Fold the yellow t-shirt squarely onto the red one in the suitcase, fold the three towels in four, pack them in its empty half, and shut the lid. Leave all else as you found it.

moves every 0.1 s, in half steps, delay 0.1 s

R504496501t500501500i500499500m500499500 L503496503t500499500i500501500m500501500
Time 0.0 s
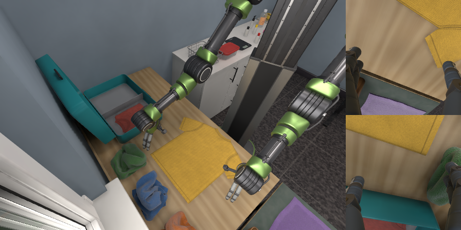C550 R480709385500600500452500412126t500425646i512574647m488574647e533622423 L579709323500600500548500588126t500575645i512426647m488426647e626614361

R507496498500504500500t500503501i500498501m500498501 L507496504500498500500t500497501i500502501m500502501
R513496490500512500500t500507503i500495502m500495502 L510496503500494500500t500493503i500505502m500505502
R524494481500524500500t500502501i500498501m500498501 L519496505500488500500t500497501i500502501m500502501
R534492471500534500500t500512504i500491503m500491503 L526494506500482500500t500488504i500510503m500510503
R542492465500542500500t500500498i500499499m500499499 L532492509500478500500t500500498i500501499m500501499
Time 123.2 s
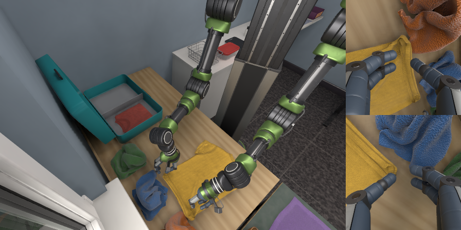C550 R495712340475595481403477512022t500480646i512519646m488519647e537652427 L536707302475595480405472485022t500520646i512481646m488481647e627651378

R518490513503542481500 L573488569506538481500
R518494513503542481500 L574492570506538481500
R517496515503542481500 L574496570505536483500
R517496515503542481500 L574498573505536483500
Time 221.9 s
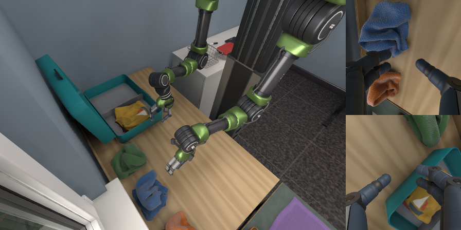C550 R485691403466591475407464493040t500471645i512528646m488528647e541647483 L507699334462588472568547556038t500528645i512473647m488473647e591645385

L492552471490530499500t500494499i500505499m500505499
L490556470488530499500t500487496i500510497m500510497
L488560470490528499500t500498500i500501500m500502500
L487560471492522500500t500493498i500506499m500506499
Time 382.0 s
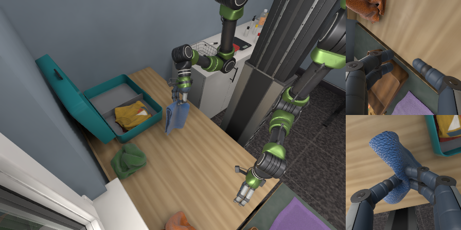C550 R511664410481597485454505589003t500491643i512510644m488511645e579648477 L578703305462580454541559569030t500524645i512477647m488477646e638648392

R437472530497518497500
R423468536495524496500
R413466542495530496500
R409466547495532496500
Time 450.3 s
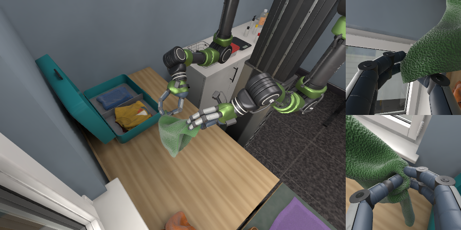C550 R497638366457553427410475535002t500492641i512509644m488512645e567627470 L519613337406524474519596520000t500505645i512496646m488492647e635627381

hold
hold
hold
hold
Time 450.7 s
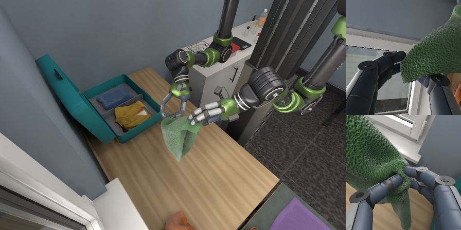C550 R499639365457553427410475535002t500492641i512509644m488512645e567627470 L519610338406524474519596520000t500505645i512496646m488492647e634627380

hold
hold
hold
hold
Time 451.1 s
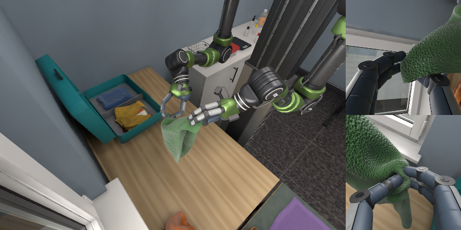C550 R499639365457553427410475535002t500492641i512509644m488512645e567627470 L519610338406524474519596520000t500505645i512496646m488492647e634627380

hold
R505504495502498499500
R510508488504496499500
R514516479507492496500
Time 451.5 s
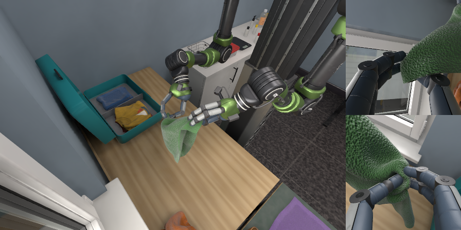C550 R499639364457554427409475535002t500492641i512509644m488512645e566627470 L519610338406524474519596520000t500505645i512496646m488492647e634627380

R518522472507490496500
R520528468510488495500m500477488
R520528466510488495500
R519524470510490495500
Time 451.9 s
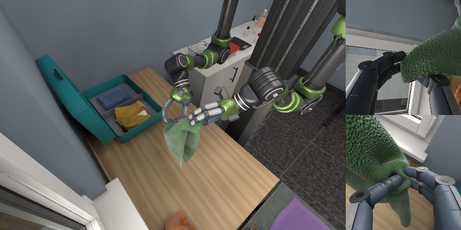C550 R502643359463558428407476528002t500492641i512508644m488512645e563627467 L519610338406524474519596520000t500505645i512496646m488492647e634627380

R517520478508492494500
R512512487505494497500
hold
hold
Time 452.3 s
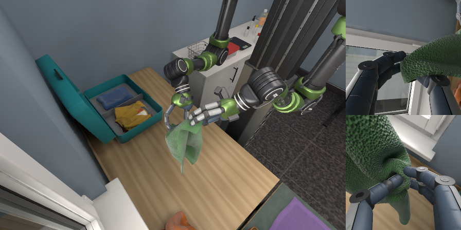C550 R504646356467561428406477524001t500492641i512508644m488512645e561627464 L519610338406524474519596520000t500505645i512496646m488492647e634627380

R502498501
hold
hold
hold
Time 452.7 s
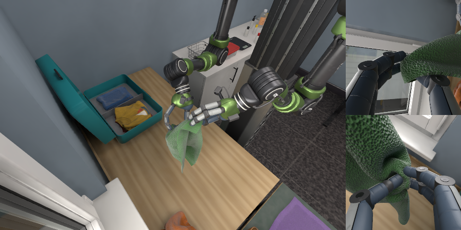C550 R504646356467562428406477524001t500492641i512508644m488512645e561627464 L519610338406524474519596520000t500505645i512496646m488492647e634627380

hold
Rt500520489i500484492m500479490
Rt500508496i500495497m500491495
Rt500488503i500512502m500508500
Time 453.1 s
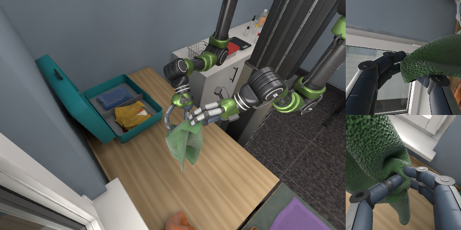C550 R504646356467562428406477524002t500492641i512508644m488512645e561627464 L519610338406524474519596520000t500505645i512496646m488492647e634627380

Rt500479505i500520503m500516502
Rt500477504i500522502m500517501
Rt500483503i500514502
Rt500494500i500506500m500505500
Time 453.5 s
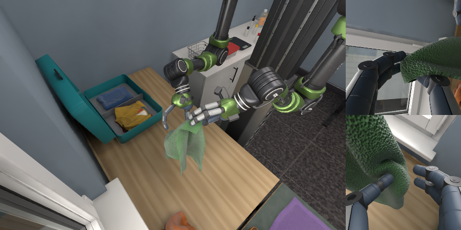C550 R504646356467561428406477524042t500470645i512529646m488529647e561627464 L519610338406524474519596520000t500505645i512496646m488492647e634627380

Ri500501500
Rt500502500m500499500
hold
hold
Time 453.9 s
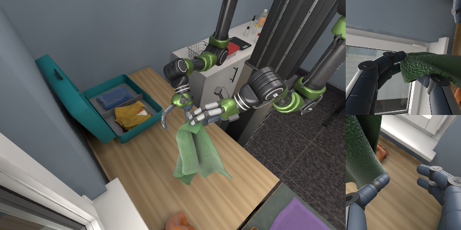C550 R504646356467561428406477524043t500470645i512530647m488530647e561627464 L519610338406524474519596520000t500505645i512496646m488492647e634627380

hold
hold
hold
hold
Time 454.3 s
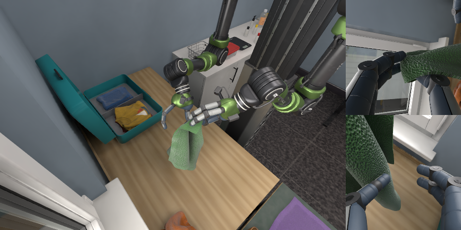C550 R504646356467562428406477524043t500470646i512530647m488529647e561627464 L519610338406524474519596520000t500505645i512496646m488492647e634627380

hold
hold
R504504522494500498500
R504510543488498497500t500501500
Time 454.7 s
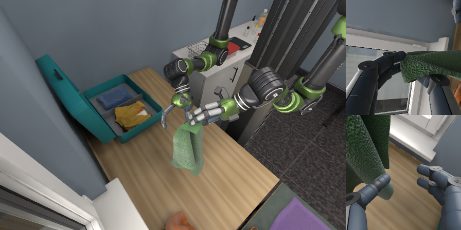C550 R504646357467561428406477524043t500470646i512530647m488529647e561627465 L519610338406524474519596520000t500505645i512496646m488492647e634627380

R507516569481498495500i500499500m500499500
R508522581475496493500
R512530589471496492500
R513538587469494491500
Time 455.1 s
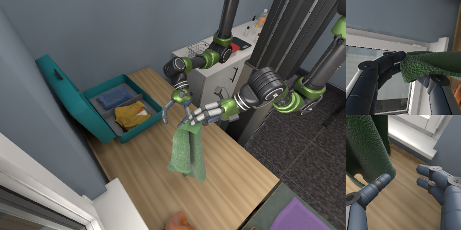C550 R505649368471553421404483524041t500471646i512529647m488529647e570626472 L520610338406524474519596520000t500505645i512496646m488492647e634627380

R515554577469492491500t500504499i500497499m500497499
R519568564467490493500t500501500i500498500m500498500
R523584550466490495500t500504499i500497500m500497500
R525592543466488494500t500500501i500499500m500499500
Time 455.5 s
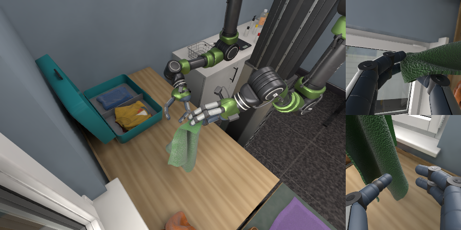C550 R508659379477540411403492521037t500473645i512527646m488527646e578625475 L519610338406524474519596520000t500505645i512496646m488492647e634627380

R525594536466488494500t500503500i500498500m500498500
R524590532466488494500t500499500i500500501m500500501
R523580527470490496500t500499500m500500501
R520568524476492497500m500501500
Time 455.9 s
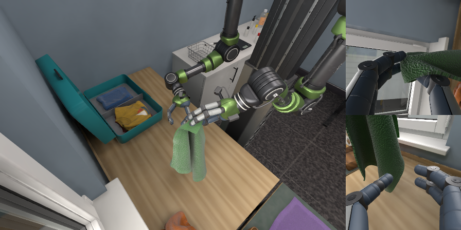C550 R511673384484523404401498516036t500474645i512526647m488526647e576626472 L519610338406524474519596520000t500505645i512496646m488492647e634627380

R514544516486494498500
R508524509i500500499
hold
hold
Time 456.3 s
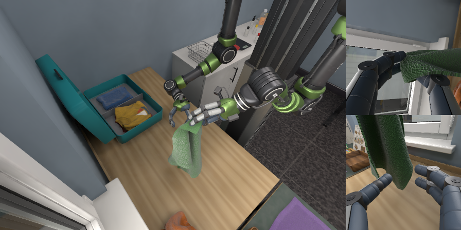C550 R513679385487517402401500513036t500473645i512526647m488527647e573626470 L519610338406524474519596520000t500505645i512496646m488492647e634627380

hold
hold
hold
hold
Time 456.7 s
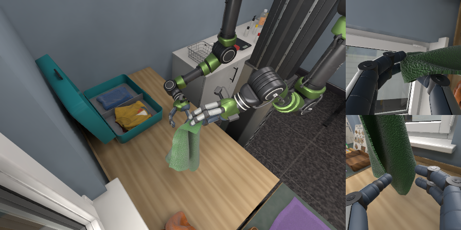C550 R513679385487517402401500513037t500473645i512526646m488527647e572626470 L519610338406524474519596520000t500505645i512496646m488492647e634627380

hold
hold
hold
hold
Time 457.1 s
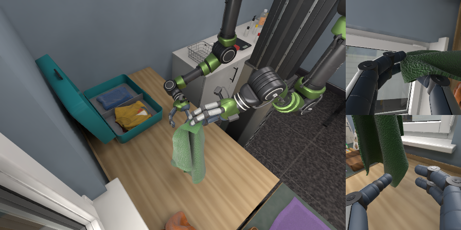C550 R513679385487517402401500513037t500473645i512526646m488527647e572626470 L519610338406524474519596520000t500505645i512496646m488492647e634627380

hold
hold
hold
hold
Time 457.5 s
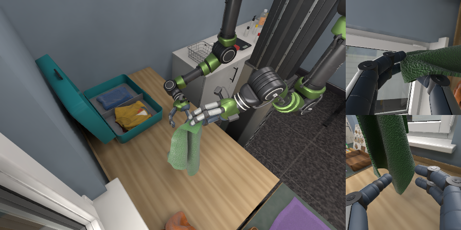C550 R513679385487517402401500513037t500473645i512526646m488527647e572626470 L519610338406524474519596520000t500505645i512496646m488492647e634627380

hold
hold
hold
hold
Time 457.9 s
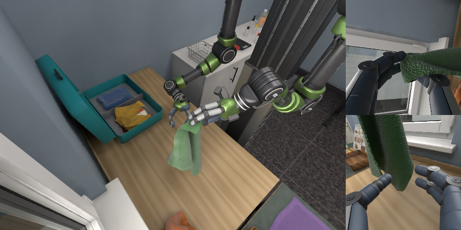C550 R513679385487517402401500513037t500473645i512526646m488527647e572626470 L519610338406524474519596520000t500505645i512496646m488492647e634627380

hold
hold
hold
hold
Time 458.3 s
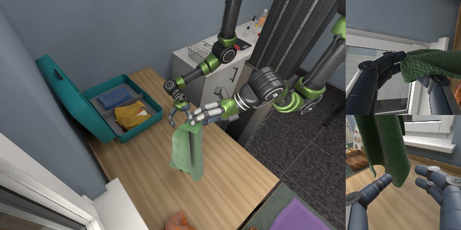C550 R513679385487517402401500513037t500473645i512526646m488527647e572626470 L519610338406524474519596520000t500505645i512496646m488492647e634627380

hold
hold
hold
hold
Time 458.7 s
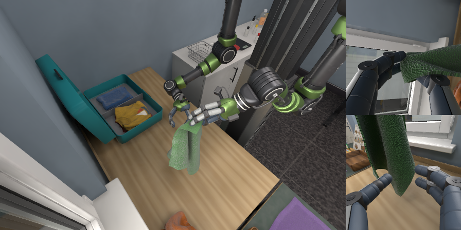C550 R513679385487517402401500513037t500473645i512526646m488527647e572626470 L519610338406524474519596520000t500505645i512496646m488492647e634627380

hold
hold
hold
hold
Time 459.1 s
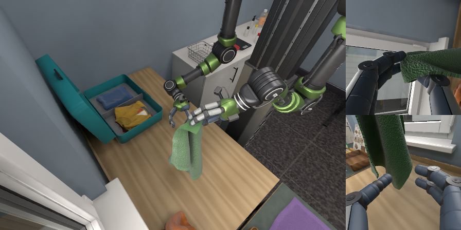C550 R513679385487517402401500513037t500473645i512526646m488527647e572626470 L519610338406524474519596520000t500505645i512496646m488492647e634627380

hold
hold
hold
hold
